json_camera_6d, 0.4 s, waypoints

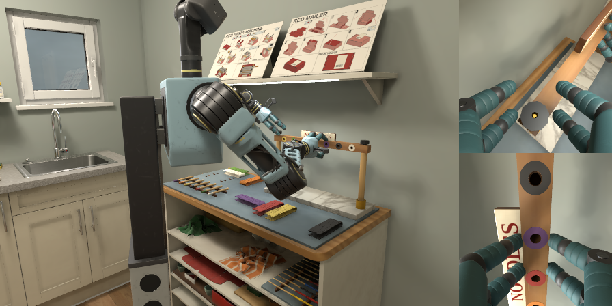R 378 -38 1255, 70 -17 69, 3 98 20, 21, tips 19 -18 131, 19 19 131, -19 19 131, -19 -18 130. L 240 -110 1428, 75 67 -1, -19 20 -96, 41, tips 19 29 131, 19 -28 131, -19 -28 131, -19 28 131. Base. Camera 1368, -2 -98 -20
{"right": {"position": [0.378, -0.038, 1.255], "rotation": [0.710, 0.122, -0.693, 0.032, 0.978, 0.205], "gripper": 0.021, "thumb": [0.019, -0.018, 0.131], "index": [0.019, 0.019, 0.131], "middle": [-0.019, 0.019, 0.131], "ring": [-0.019, -0.018, 0.130]}, "left": {"position": [0.240, -0.110, 1.428], "rotation": [0.640, -0.719, -0.272, -0.188, 0.197, -0.962], "gripper": 0.041, "thumb": [0.019, 0.029, 0.131], "index": [0.019, -0.028, 0.131], "middle": [-0.019, -0.028, 0.131], "ring": [-0.019, 0.028, 0.131]}, "base": [0.000, 0.000, 0.000]}

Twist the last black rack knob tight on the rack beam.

{"right": {"position": [0.379, -0.034, 1.256], "rotation": [0.711, 0.121, -0.692, 0.029, 0.979, 0.201], "gripper": 0.006, "thumb": [0.019, 0.014, 0.114], "index": [0.020, -0.026, 0.099], "middle": [-0.018, -0.025, 0.101], "ring": [-0.018, 0.028, 0.092]}, "left": {"position": [0.240, -0.116, 1.434], "rotation": [0.534, -0.826, 0.182, 0.533, 0.161, -0.831], "gripper": 0.032, "thumb": [0.019, 0.025, 0.130], "index": [0.019, -0.023, 0.131], "middle": [-0.019, -0.022, 0.130], "ring": [-0.019, 0.023, 0.130]}, "base": [0.000, 0.000, 0.001]}
